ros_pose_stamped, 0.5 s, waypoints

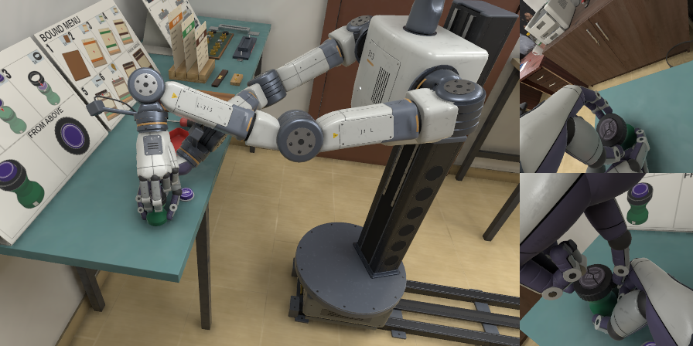R 711 206 14, 14 72 -67, 98 -20 0, 24, tips 14 20 124, 14 73 125, 6 45 63, -10 43 56, -22 41 51. L 712 211 73, 0 0 -100, 4 -100 0, 49, tips 15 -13 124, 24 -77 125, 6 -77 126, -10 -43 56, -22 -41 51. Base. Camera 649 791 599, -21 -75 -63, -97 22 7
right_pose: {position: {x: 0.7105, y: 0.2057, z: 0.0141}, orientation: {x: -0.707, y: -0.580, z: -0.312, w: 0.256}}
right_gripper: {position: 0.0244}
right_thumb: {thumb_x: 0.0140, thumb_y: 0.0197, thumb_z: 0.1239}
right_index: {index_x: 0.0139, index_y: 0.0730, index_z: 0.1253}
right_middle: {middle_x: 0.0063, middle_y: 0.0452, middle_z: 0.0629}
right_ring: {ring_x: -0.0100, ring_y: 0.0430, ring_z: 0.0561}
right_little: {little_x: -0.0220, little_y: 0.0415, little_z: 0.0509}
left_pose: {position: {x: 0.7115, y: 0.2111, z: 0.0728}, orientation: {x: 1.000, y: 0.019, z: 0.000, w: 0.002}}
left_gripper: {position: 0.0491}
left_thumb: {thumb_x: 0.0150, thumb_y: -0.0130, thumb_z: 0.1244}
left_index: {index_x: 0.0239, index_y: -0.0775, index_z: 0.1254}
left_middle: {middle_x: 0.0060, middle_y: -0.0769, middle_z: 0.1257}
left_ring: {ring_x: -0.0099, ring_y: -0.0432, ring_z: 0.0558}
left_little: {little_x: -0.0218, little_y: -0.0413, little_z: 0.0509}
base: {forward: 0.0000, left: 0.0000, turn_left: 0.000}

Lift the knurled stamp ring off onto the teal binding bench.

right_pose: {position: {x: 0.7105, y: 0.2060, z: 0.0128}, orientation: {x: -0.707, y: -0.581, z: -0.312, w: 0.255}}
right_gripper: {position: 0.0094}
right_thumb: {thumb_x: 0.0156, thumb_y: 0.0556, thumb_z: 0.1111}
right_index: {index_x: 0.0210, index_y: 0.0358, index_z: 0.1112}
right_middle: {middle_x: 0.0063, middle_y: 0.0445, middle_z: 0.0625}
right_ring: {ring_x: -0.0101, ring_y: 0.0432, ring_z: 0.0560}
right_little: {little_x: -0.0216, little_y: 0.0416, little_z: 0.0511}
left_pose: {position: {x: 0.7128, y: 0.2113, z: 0.0719}, orientation: {x: 0.954, y: -0.300, z: 0.001, w: 0.002}}
left_gripper: {position: 0.0597}
left_thumb: {thumb_x: 0.0150, thumb_y: -0.0088, thumb_z: 0.1244}
left_index: {index_x: 0.0239, index_y: -0.0845, index_z: 0.1254}
left_middle: {middle_x: 0.0061, middle_y: -0.0838, middle_z: 0.1257}
left_ring: {ring_x: -0.0098, ring_y: -0.0389, ring_z: 0.0621}
left_little: {little_x: -0.0217, little_y: -0.0393, little_z: 0.0558}
